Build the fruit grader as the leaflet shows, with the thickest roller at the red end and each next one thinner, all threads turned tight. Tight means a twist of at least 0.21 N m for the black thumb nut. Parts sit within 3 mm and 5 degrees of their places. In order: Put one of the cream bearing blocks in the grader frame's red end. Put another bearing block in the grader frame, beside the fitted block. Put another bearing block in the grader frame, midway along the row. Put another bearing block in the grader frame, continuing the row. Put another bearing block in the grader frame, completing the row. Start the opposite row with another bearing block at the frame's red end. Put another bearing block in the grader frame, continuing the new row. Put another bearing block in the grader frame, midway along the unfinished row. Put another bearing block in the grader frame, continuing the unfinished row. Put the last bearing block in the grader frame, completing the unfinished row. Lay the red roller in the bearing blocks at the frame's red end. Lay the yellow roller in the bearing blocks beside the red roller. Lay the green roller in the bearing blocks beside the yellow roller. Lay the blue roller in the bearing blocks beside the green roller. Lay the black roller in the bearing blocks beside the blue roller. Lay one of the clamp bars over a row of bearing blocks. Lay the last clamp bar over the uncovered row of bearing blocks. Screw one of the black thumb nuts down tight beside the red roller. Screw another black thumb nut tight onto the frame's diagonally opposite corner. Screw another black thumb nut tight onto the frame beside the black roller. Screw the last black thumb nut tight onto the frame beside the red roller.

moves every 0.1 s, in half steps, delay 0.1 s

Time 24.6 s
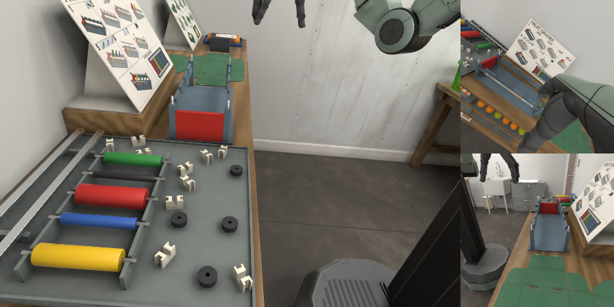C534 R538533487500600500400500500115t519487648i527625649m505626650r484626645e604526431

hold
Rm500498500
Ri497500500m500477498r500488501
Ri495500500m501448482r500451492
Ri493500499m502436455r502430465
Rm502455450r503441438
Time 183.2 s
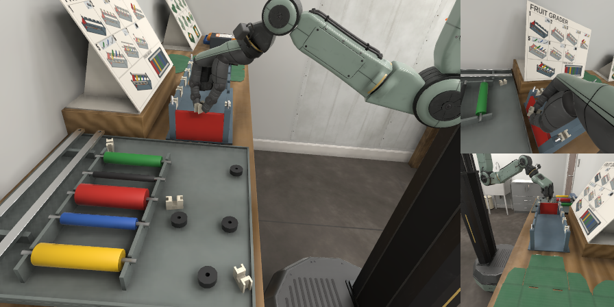C534 R486571411479595478423497564000t519542648i522569650m508554576r487552567e601545378

R520486561503462503500
R526486565503460501500
R535486570503460501500
R538486573501460502500
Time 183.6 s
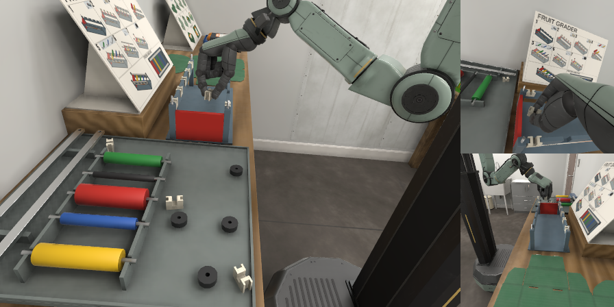C534 R491568424485595474408495538000t519542648i522569650m508554576r487552567e594545383

R539490575500464500500
R538496573501470497500
R529514551501482497500
R516528526
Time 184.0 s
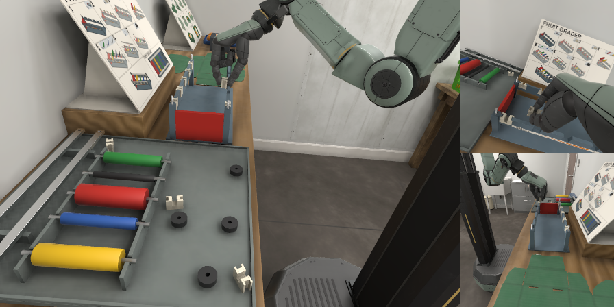C534 R500566440491595471401494512000t519542648i522569650m508554576r487552567e586543395

R506522508500498500500
Rt502510497i501491497
R500500500501500497500t502506499i500495499
Rt502504499i500497499m500500501r500500501
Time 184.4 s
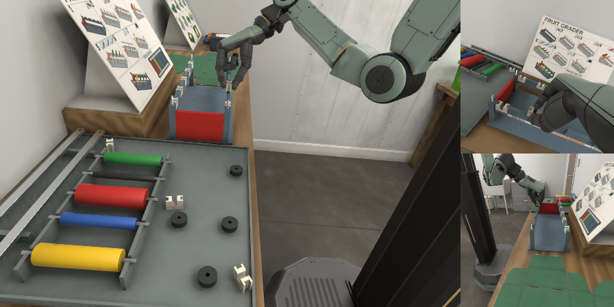C534 R502570444492595471401494508000t519542648i522569650m508554576r487552567e586543397

Ri501496499r500499502
Rm500499502
R499502498502502495500
R497504499504504489500
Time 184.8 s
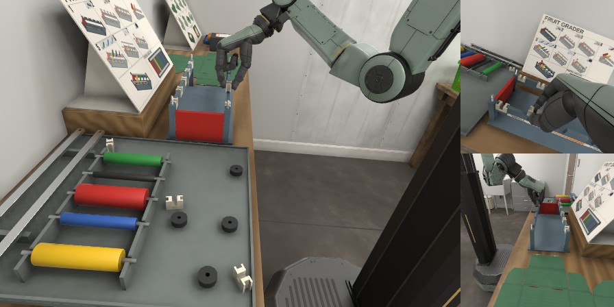C534 R502570444493595471400495508001t520542648i522570650m508554577r487551569e586543397

R498506501
R500510500
R500512500
R500510500
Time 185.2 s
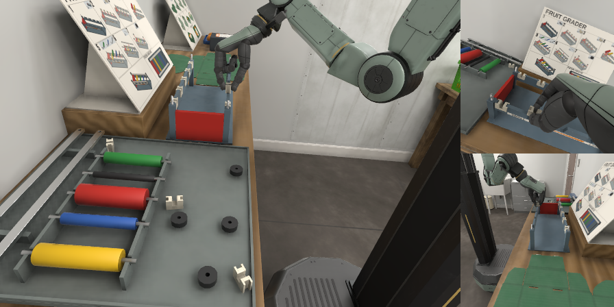C534 R502571444497596473400500510001t520542648i522571650m508553578r487551569e585543397

R500510500
R500510500
R500510500
R500510500
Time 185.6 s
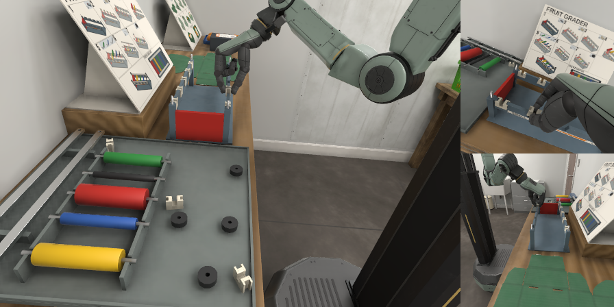C534 R502573444497596473400499510001t520542648i522570650m508553578r487551569e586543396

R500512500
R499510498
R499510498
R500510500
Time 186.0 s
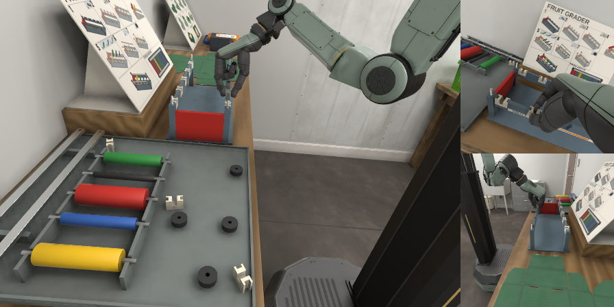C534 R502576444497596472400499510001t520542648i522570650m508553578r487551569e586543396

hold
R500504500t500506499i500495499m500500501r500500501
Rt500507498i500494498m500501500r499500500
Rt501508498i501493498m500501499r500500499
R500500500t501510497i501492497m500501498r500501498
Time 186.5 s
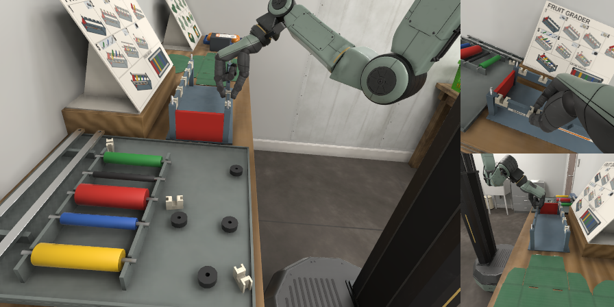C534 R502577444496596473400499510001t520542649i522569650m508554578r486551569e586543396

hold
hold
Rm500500499
Rt501508498i501493498
Rt500503499i500497499
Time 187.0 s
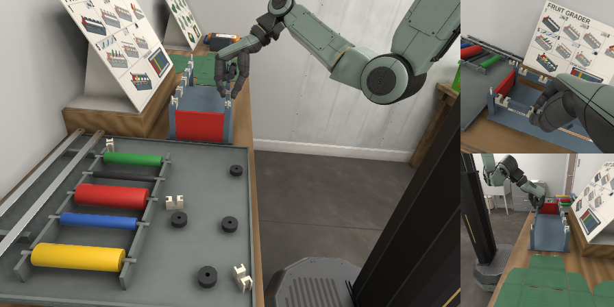C534 R502577444497596473400499510001t520542648i522570650m508554576r486552568e586543396

Rt500499500i500500499m500500501
Ri500501500
Rt500499500
Rt500499500i500501500
Rt500498500i499502500
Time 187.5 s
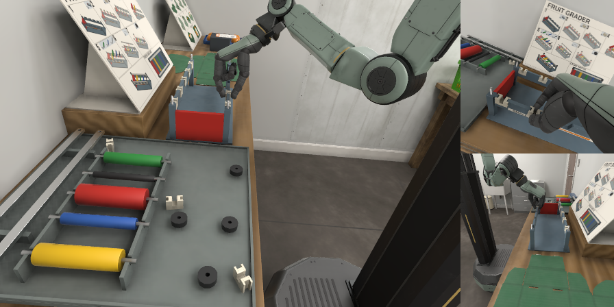C534 R502577444497596473400499510004t520540649i522571650m508554577r486552568e586543396

Rt500495500i499505500
Rt500496500
Rm500500502r500498505
Rm500497506r500499506
R500484500i500501500m500499505r500499506
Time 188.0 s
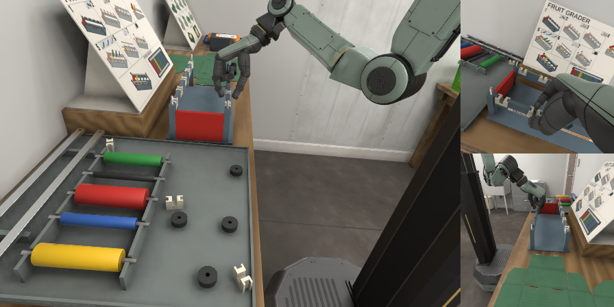C534 R502577444497596473400499510010t520536649i521576650m508554577r486551569e586543396

R500464500m500497506r500499506
R499436492502496499500m500498505r500498505
R499416478503492497500m500499504r500499504
R501430443505490496500m500500503
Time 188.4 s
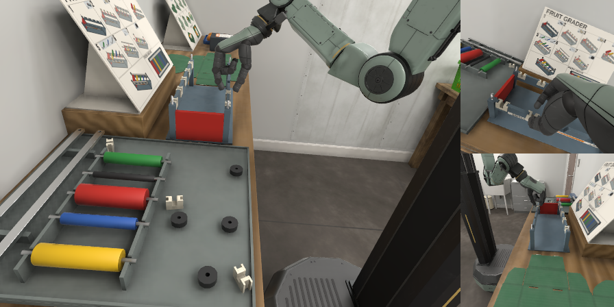C534 R502569443497596473400499509009t520536649i521577650m508550585r486549577e585543397

R504462403506488498500m499501502
R506494378507486495500r500500501
R507516371507484495500m500501501
R506526373507484497500m500501502
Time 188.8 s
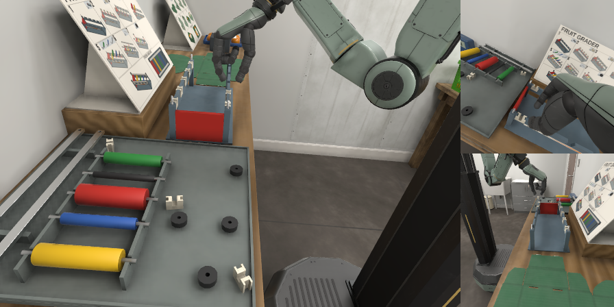C534 R503559425502598478400502500009t520536649i521577650m508551588r486549579e587544390

R506528378507482497500
R506528384507482495500m500501501
R506526388507484495500
R504524394506484498500
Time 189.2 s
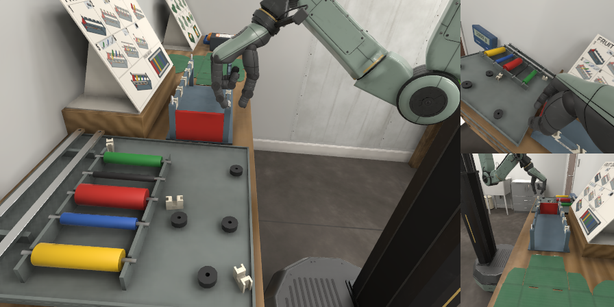C534 R505565398508599486401506488010t520536649i521577650m508552590r486549580e598545380

R504524398506484498500
R505524402506486498500
R505522402506486498500
R505522400506486498500
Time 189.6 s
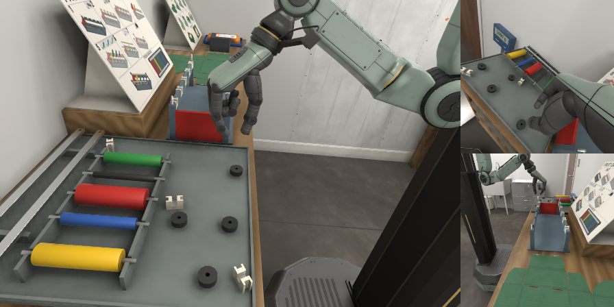C534 R506570376512599493403510477010t520536649i521577650m508552590r486549580e605545378

R505524400506486498500
R505524400505486496500
R504522398505486496500
R504524394506486498500
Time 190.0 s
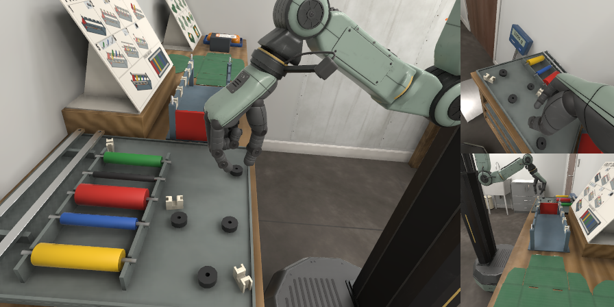C534 R507575354515599500407515467010t520536649i521577650m508552590r486549580e604545380

R504526389504488498500
R506526388503488497500
R505524395503490497500
R505520411502494499500
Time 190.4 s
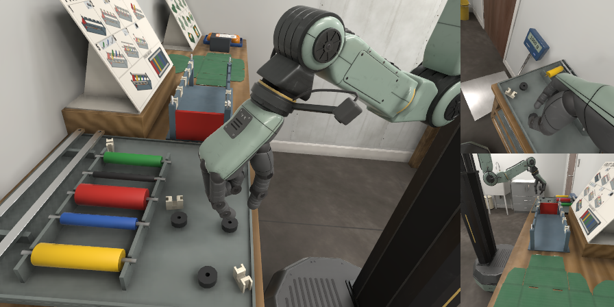C534 R508581330517598507411519459010t520536649i521577650m508552590r486549580e597545378

R503516431500496500500
R502510454
R500504480
R500500496
